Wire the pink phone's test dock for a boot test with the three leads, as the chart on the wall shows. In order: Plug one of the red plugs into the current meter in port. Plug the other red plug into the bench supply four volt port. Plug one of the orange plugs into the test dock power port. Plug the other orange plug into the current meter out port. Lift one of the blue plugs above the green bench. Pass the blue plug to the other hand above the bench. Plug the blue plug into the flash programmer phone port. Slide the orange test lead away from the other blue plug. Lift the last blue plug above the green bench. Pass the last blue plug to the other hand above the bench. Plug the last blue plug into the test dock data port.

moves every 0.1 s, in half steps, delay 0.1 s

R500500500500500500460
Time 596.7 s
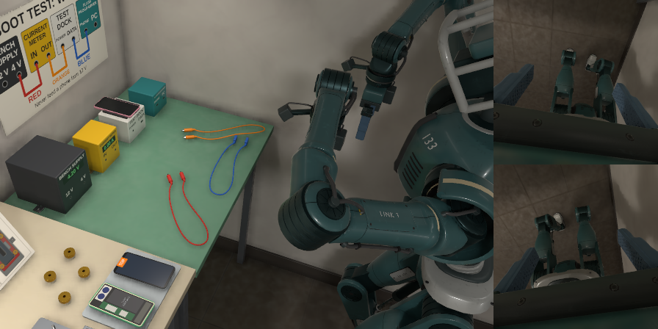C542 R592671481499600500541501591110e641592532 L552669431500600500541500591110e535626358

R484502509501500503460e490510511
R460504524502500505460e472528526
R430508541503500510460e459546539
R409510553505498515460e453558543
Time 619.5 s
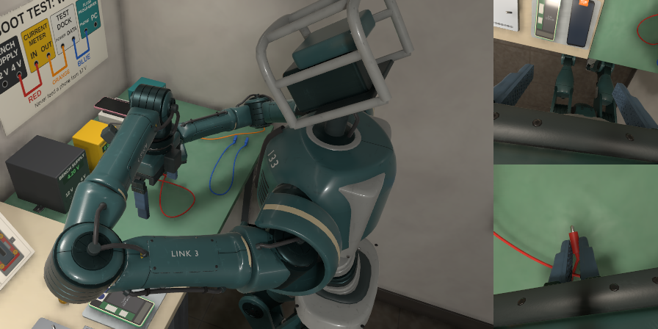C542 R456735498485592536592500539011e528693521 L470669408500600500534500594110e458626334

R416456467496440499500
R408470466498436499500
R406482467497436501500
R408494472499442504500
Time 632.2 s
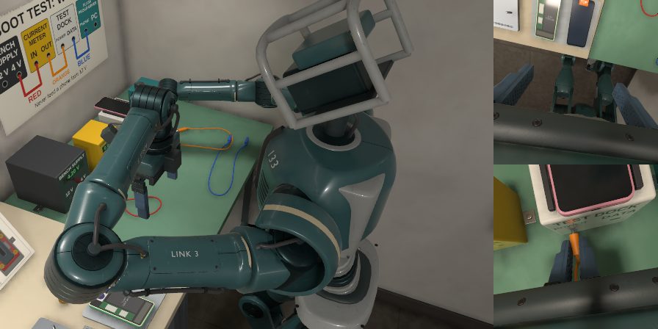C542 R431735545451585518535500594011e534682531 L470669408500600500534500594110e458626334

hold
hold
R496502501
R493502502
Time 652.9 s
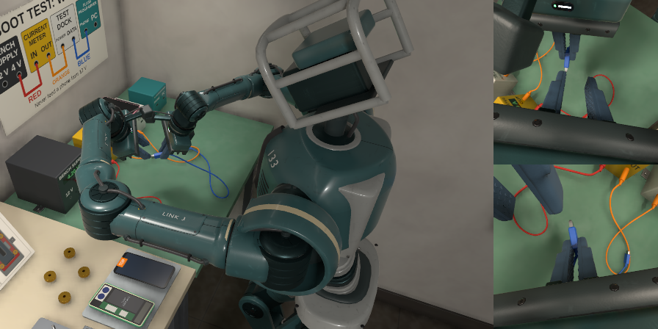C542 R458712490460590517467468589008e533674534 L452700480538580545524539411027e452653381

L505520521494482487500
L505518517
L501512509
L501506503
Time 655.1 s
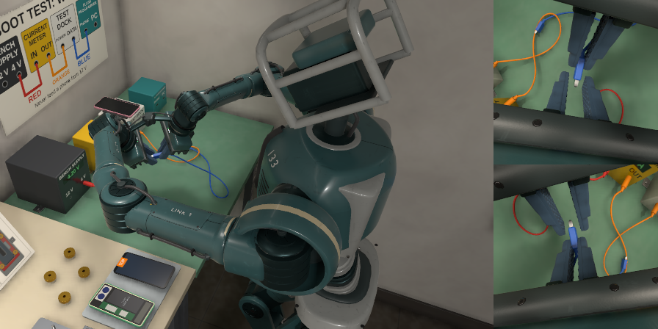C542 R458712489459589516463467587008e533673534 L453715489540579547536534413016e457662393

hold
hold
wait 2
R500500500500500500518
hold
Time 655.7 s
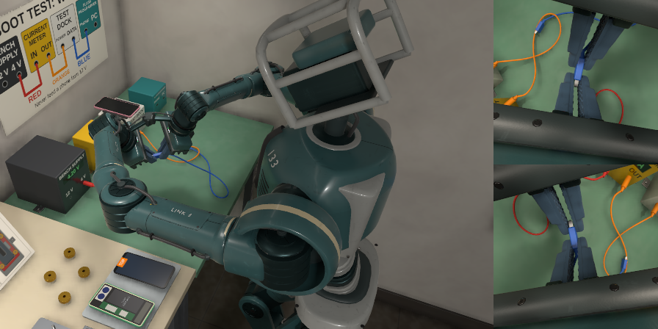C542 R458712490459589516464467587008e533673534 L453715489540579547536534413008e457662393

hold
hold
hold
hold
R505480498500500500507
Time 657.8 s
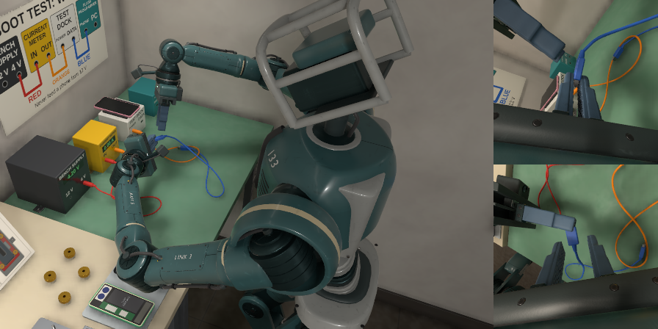C542 R455703509485592463474533591033e536670537 L451711506517522596528592474008e465693382

hold
R502508494499500502500
R504516489499502504500
R504520489
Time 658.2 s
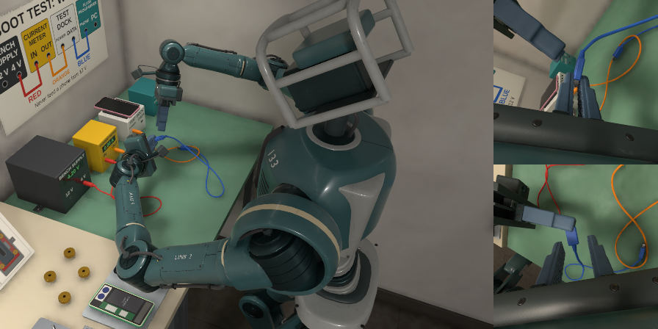C542 R455703508485591463474533591033e537671537 L451712506517522596528592474008e465693382

R504520489499502502500
R504522489e509502503
R506520489
R505514493
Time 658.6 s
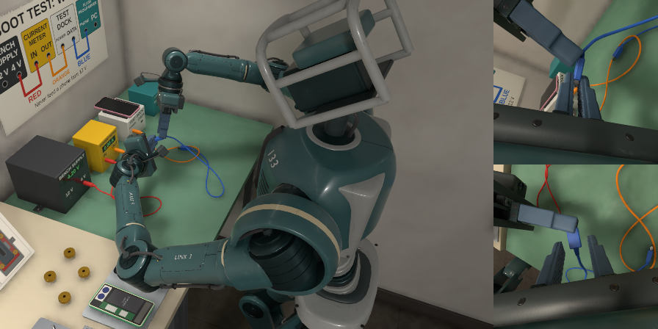C542 R456708506483591462475533591033e539672537 L451712506517522596528592474008e465693382

R503512497
hold
hold
hold
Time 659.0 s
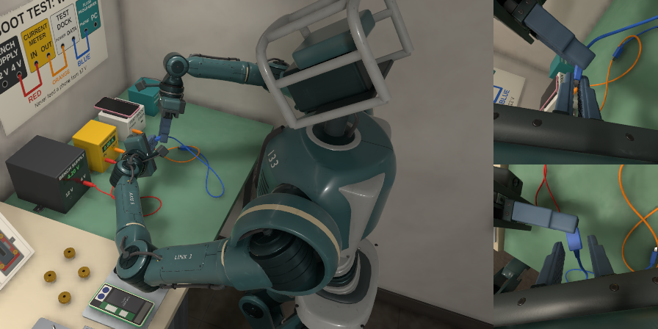C542 R456710505483591462475533591033e540673537 L451712506517522596528592474008e465693382

R501500498500500500467
hold
R500500500
hold
hold
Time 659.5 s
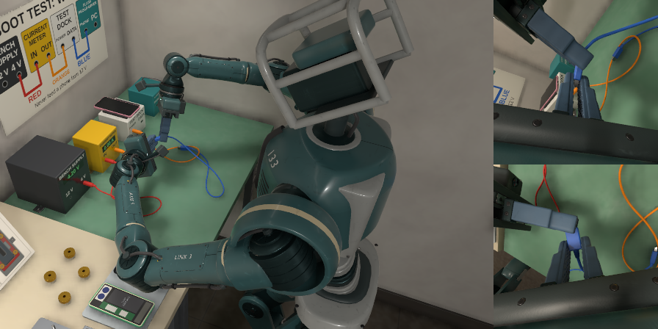C542 R456710505483591462475533591016e540673537 L451712506518522596528592474008e465693382

hold
hold
hold
L500500500502500501518
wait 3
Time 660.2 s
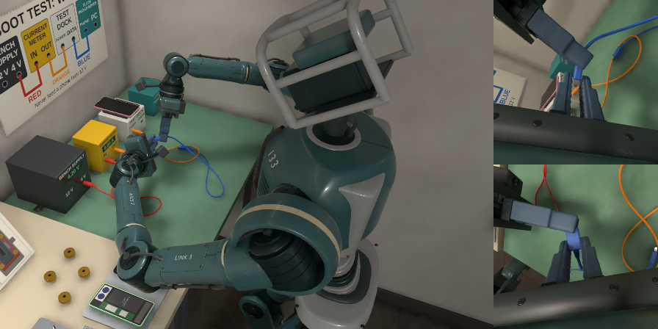C542 R456710505483591463475533591016e540673537 L451712506517521596528592474012e465694382

hold
hold
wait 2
L497494478
R501500504 L497486454
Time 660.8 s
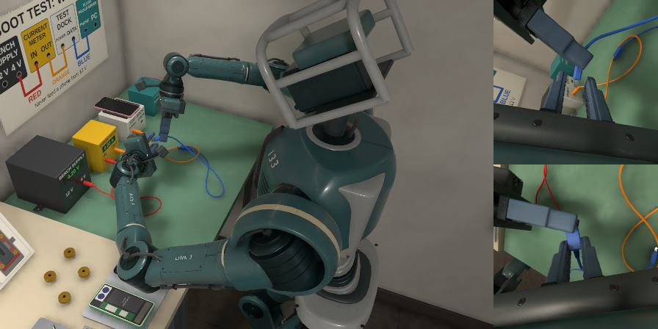C542 R456710505483591462475533591016e540673537 L451712506517521596528593475026e465694382

R505504529504506501500 L495478435
R507510560508512501500 L499470430
R511516591512520502500 L503470437
R510520610516524503500 L505474451
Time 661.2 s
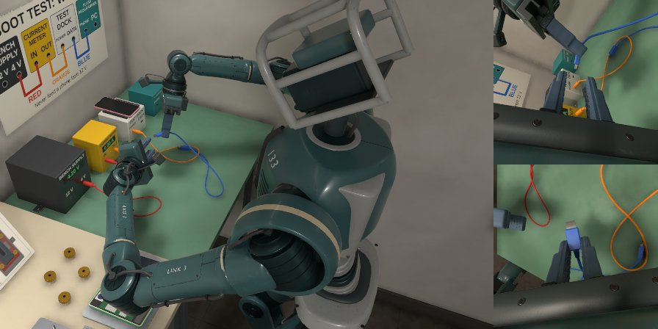C542 R457711511481592466479530593016e542673538 L450707494517521596528593475026e461692368

R512522617518526504500 L505478461
R510522618515526505500 L506478466
R510522618515524505500 L506480470
R510524618517524506500 L505482472
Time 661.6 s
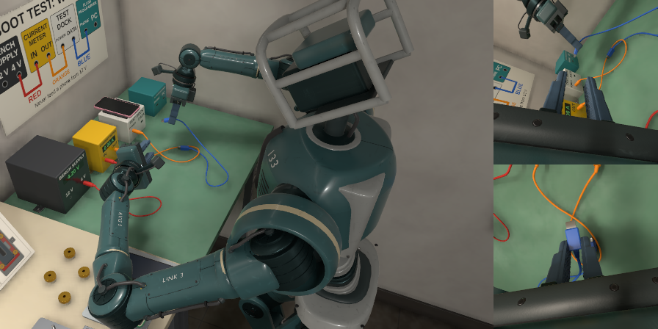C542 R460716539472594482498519598016e549671541 L452701484517521596528593475026e458688358

R506524616516526508500 L507484475
R504526616514526509500e508494503 L506484477
R504528616514524509500 L505484479
R500528614514524509500 L505484480
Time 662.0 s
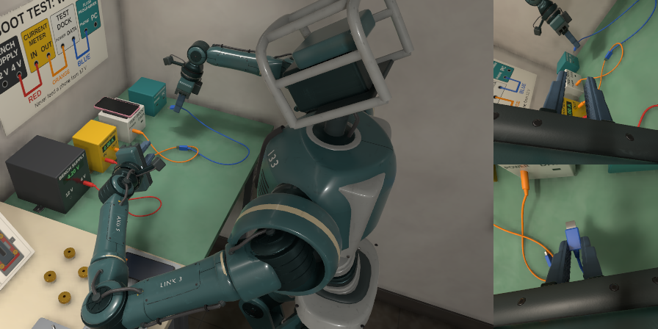C542 R461722564465594497516509598016e552671541 L453698479517521596528593475026e457685352

R495528604514522509500 L504486482
R491526592512520508500 L505488485
R487524574510516508500 L504492489
R482522557506510506500 L503494492
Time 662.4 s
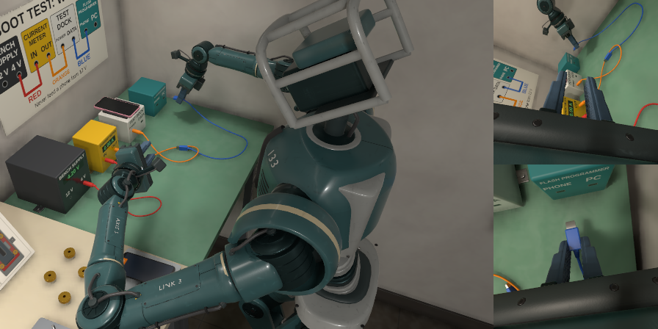C542 R461728585461591511531502595016e547672540 L454695475517521596528593475026e456682348

R483520536505506504500
R483514517502502501500 L501498498
R489506507 L501498498
R496502501
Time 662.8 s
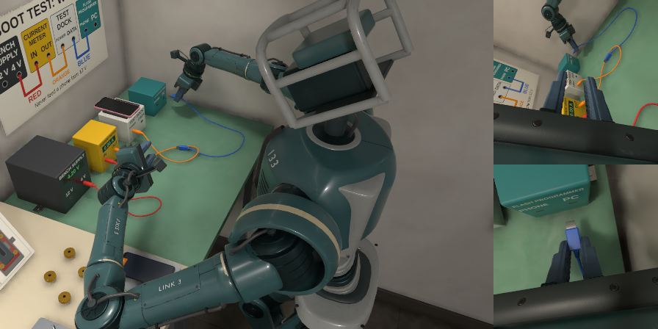C542 R458732592459590515535500594016e538673537 L454694474517521596528593475026e456682347

hold
hold
R490504486
R481510474
R473516467502500501500
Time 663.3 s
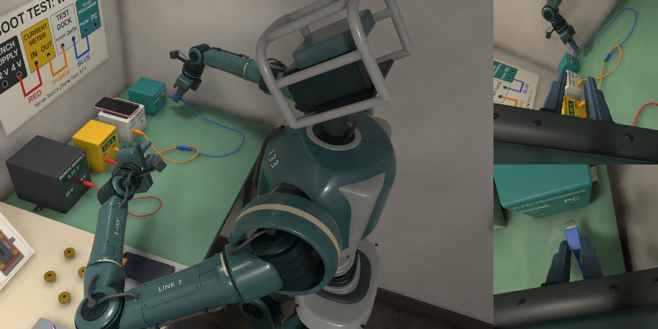C542 R457732592459590515535500594016e537674536 L454694474517521596528593475026e456682346

R469518466
R469516472
R476512483
R485506495
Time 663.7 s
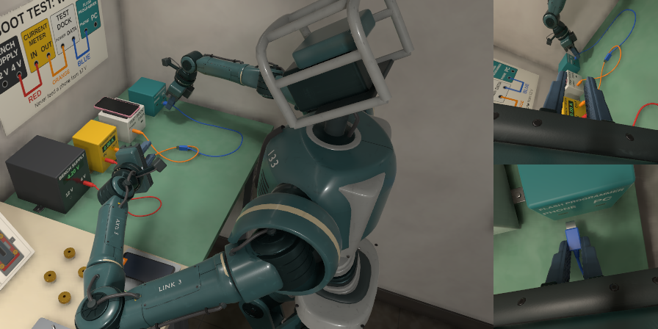C542 R451736585459590515535500594016e535676534 L454694474517521596528593475026e456682346

R489504500
R490504503
R489504502
R493502502
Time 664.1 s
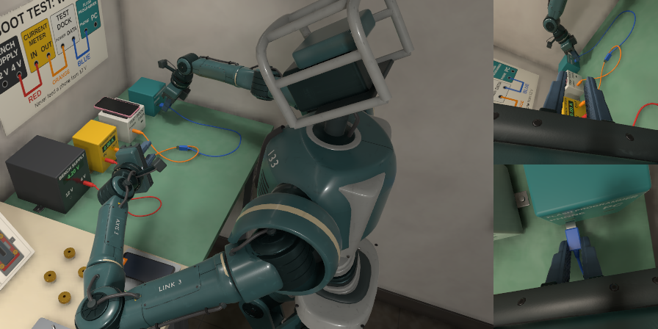C542 R448737584459590515535500594016e531676532 L454694474517521596528593475026e456682347

hold
hold
R497500501
R496500501
R493500502
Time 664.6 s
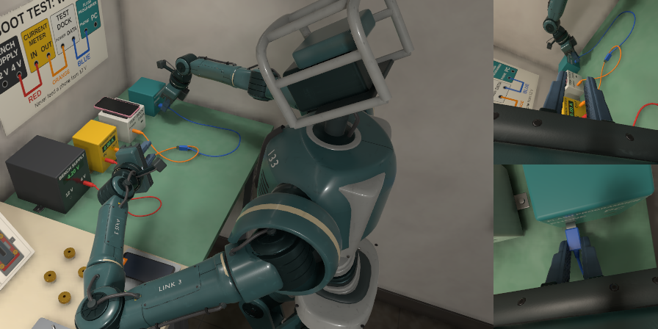C542 R447737585459590515535500594016e529676531 L454694474517521596528593475026e456682347

R490500503
R489500502
R489502502
R486500504
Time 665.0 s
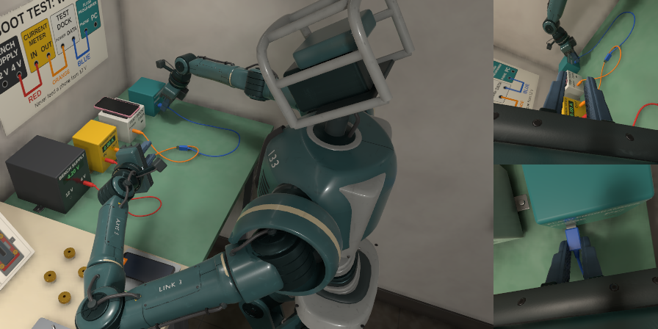C542 R447737585460590515535500594016e526675530 L454694474517521596528593475026e456682347

R485500505
R483502505
R486500504
R500502500500500500500
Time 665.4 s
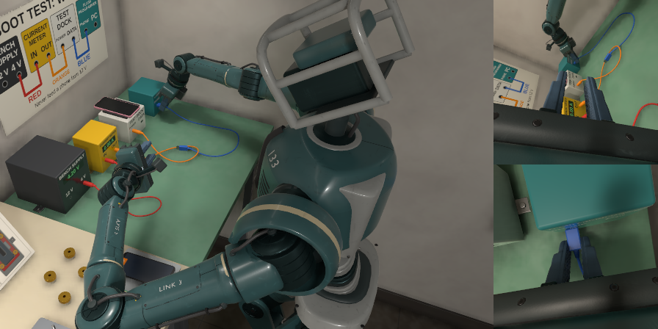C542 R446737585460590515534500594016e521673527 L454694474517521596528593475026e456682347

R498502499502500501500
hold
hold
hold
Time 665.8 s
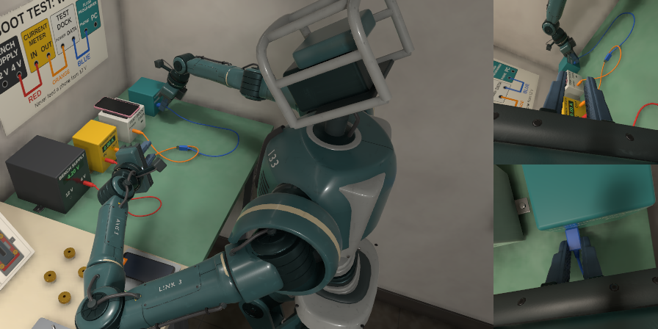C542 R446737585460590516534499594016e523674528 L454694474517521596528593475026e456682346

hold
R501500498
R505500498
R506500496
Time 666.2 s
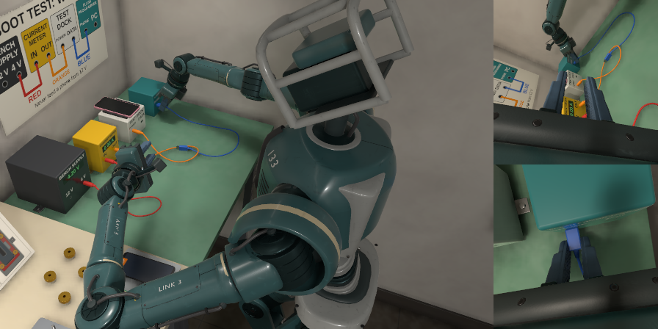C542 R446737585460590516535499594016e524674529 L454694474517521596528593475026e456682346

hold
hold
R503498497498498499515
R501498498
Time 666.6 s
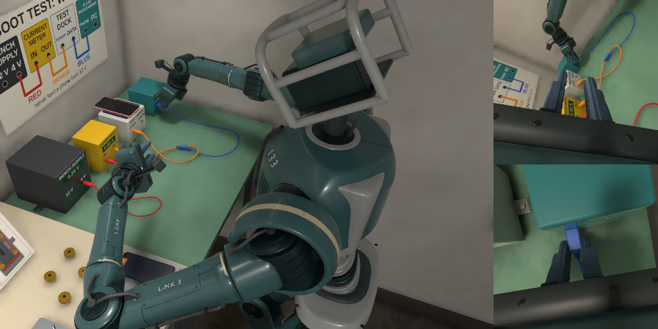C542 R446737585459590516535499594016e526675530 L454694474517521596528593475026e456682346

R500498500500500500500
hold
hold
hold
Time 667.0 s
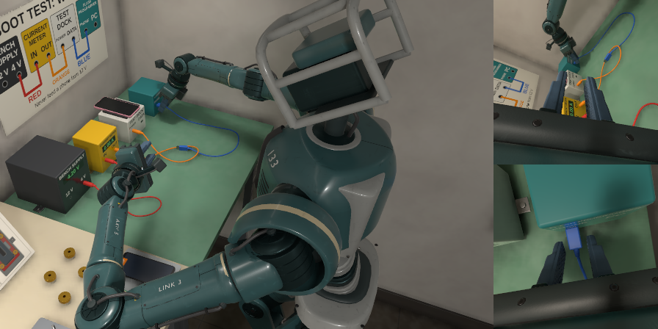C542 R446737585459590516535499594031e526675529 L454694474517521596528593475026e456682346

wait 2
R507480492500500500491
R517460481501498498500
R534452463505488493500
R542452441507476487500
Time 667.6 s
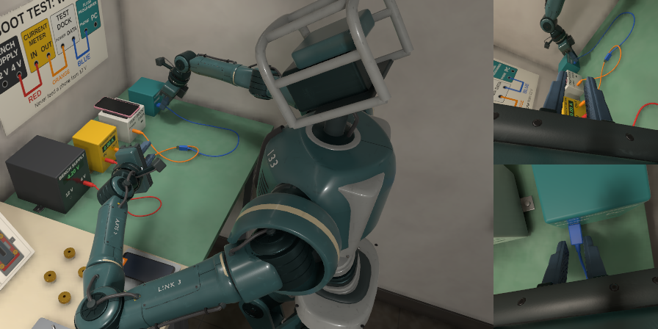C542 R447733583460590516534499594022e532675533 L454694474517521596528593475026e456682347

R550460418507462479500
R557470403509450474500
R558484393508442471500
R560492390506438470500
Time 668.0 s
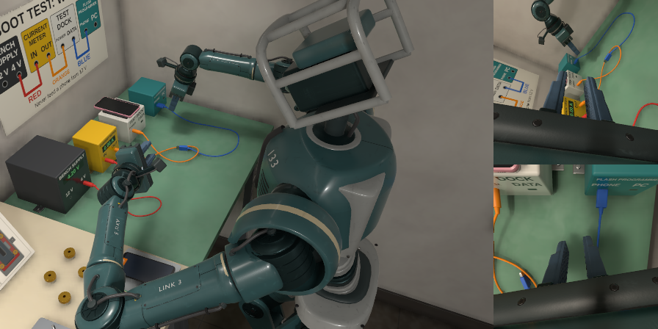C542 R458724567468594513508489599022e548672540 L454694474517521596528593475026e456682347

R556504388502434469500
R555514392500432470500e511492504
R549524403498436474500
R542528417498442476500
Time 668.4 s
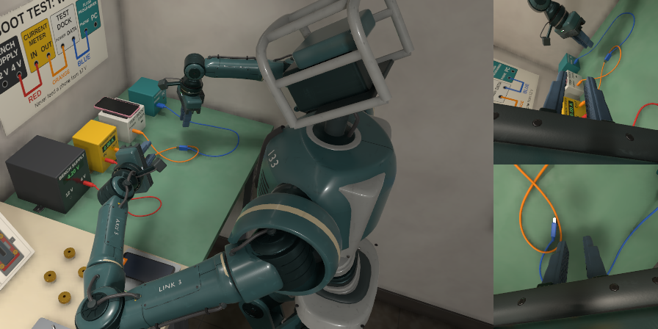C542 R470725543484599506460489591022e554670542 L454694474517521596528593475026e456682347

R531534435495450479500
R521538452495460485500
R512534470497474490500
R505528485498486495500
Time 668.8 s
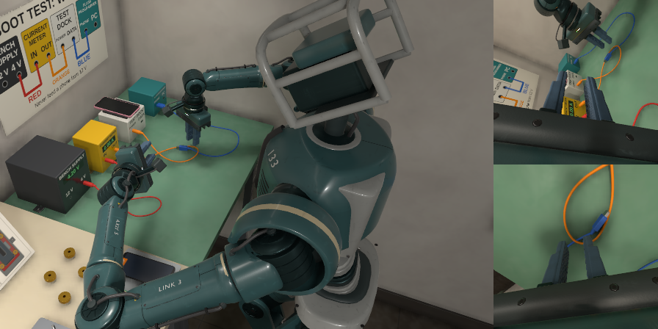C542 R477732529497600501429498570022e553672541 L454694474517521596528593475026e456682347

R501516496
hold
hold
R500508500
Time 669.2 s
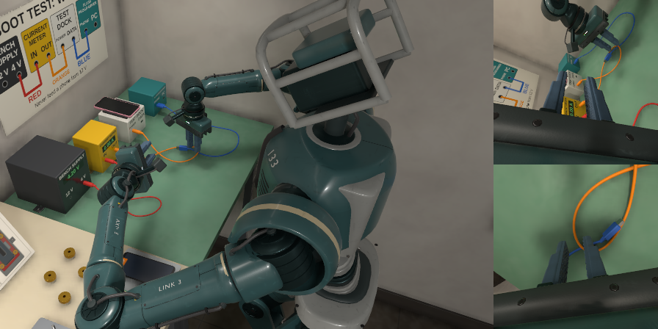C542 R477736527500600500424500565022e552674540 L454694474517521596528593475026e456682347

R499520497
R499530497
R497532497
R499530496
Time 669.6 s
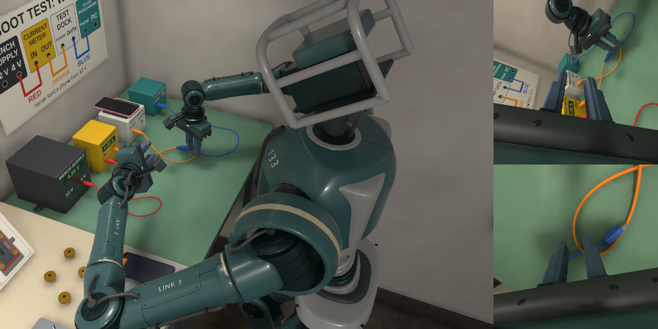C542 R477739527500600500425500566022e552675540 L454694474517521596528593475026e456682347

R501524498
R500516500
R498510499
hold
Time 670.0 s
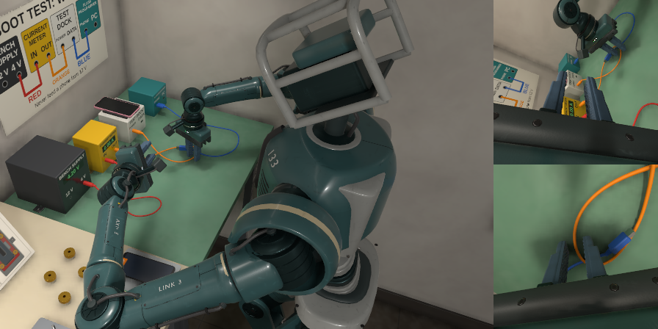C542 R477745527500600500425500566022e551677539 L454694474517521596528593475026e456682347

R500502500
hold
hold
R500500500501500498478
hold
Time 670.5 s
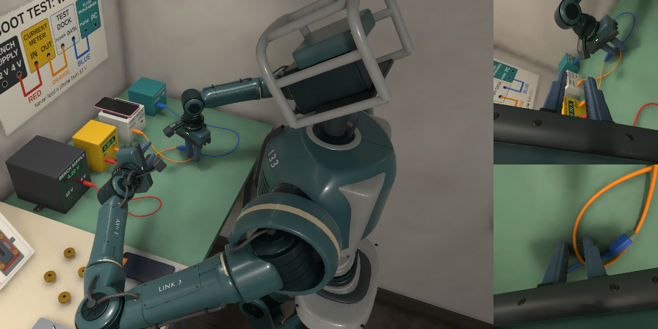C542 R477745526500600500425500566022e551678539 L454694474517521596528593475026e456682347

hold
hold
hold
hold
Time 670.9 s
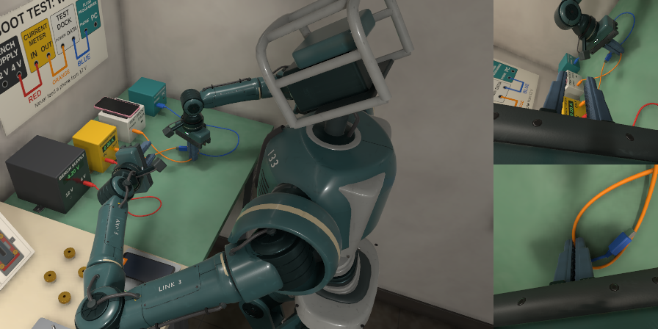C542 R477745526500600500425500566002e550678539 L454694474517521596528593475026e456682347

hold
R500484500
R499468497
R495452490500504500500
R492446480500508500500
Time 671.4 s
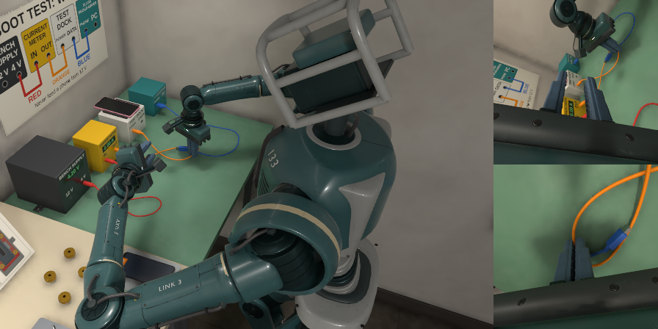C542 R477741526500600500425500566002e551677539 L454694474517521596528593475026e456682347

R485450465500522500500
R476462447500536500500e468496493
R474490436502542501500
R474516436502544501500
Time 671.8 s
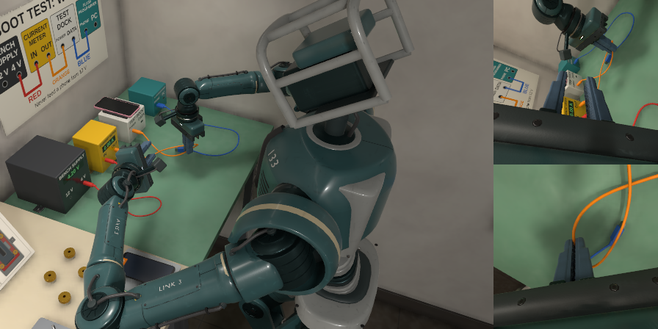C542 R473731517500600500439500579002e547675539 L454694474517521596528593475026e456682347

R479538446499538502500
R484546461499528502500
R490544473499518502500
R494538481500512500500
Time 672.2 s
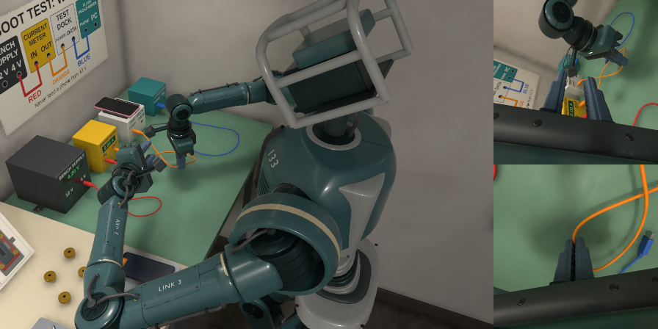C542 R469739507500600500460500592002e540680535 L454694474517521596528593475026e456682347

R495528490500508500500
R498518495
R499508496
hold
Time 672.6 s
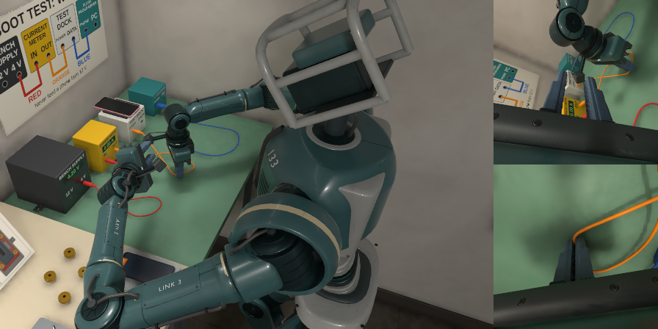C542 R468745505500600500465500594002e538683532 L454694474517521596528593475026e456682347

R501500498
hold
R500500500500500500518
hold
hold
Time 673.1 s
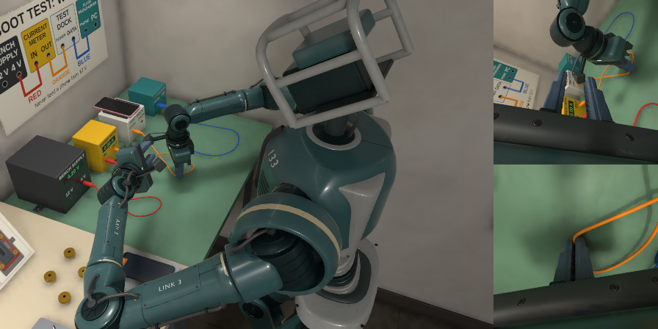C542 R468745505500600500465500594005e538684532 L454694474517521596528593475026e456682347

hold
hold
hold
R499476502500500500506
R500450506
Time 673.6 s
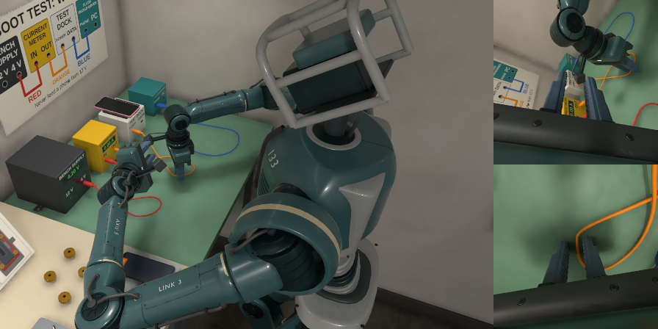C542 R468745504500600500465500594020e538684532 L454694474517521596528593475026e456682347

R501426522500504506500
R503420541498508512500
R502430573495514526500
R505454595492520535500
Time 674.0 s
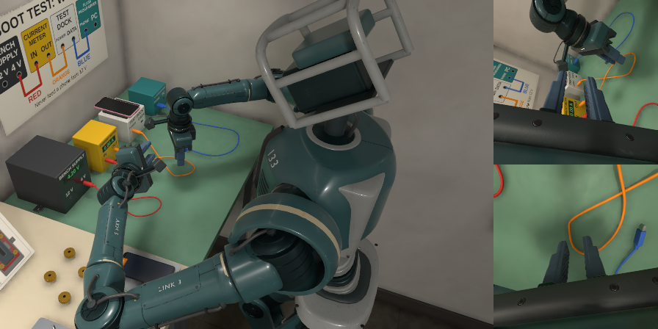C542 R468731509495600499468499595020e542678536 L454694474517521596528593475026e456682347

R507490600491522539500e604470530
R504518591491520537500e591476519
R503536569491516531500
R502540547492512523500
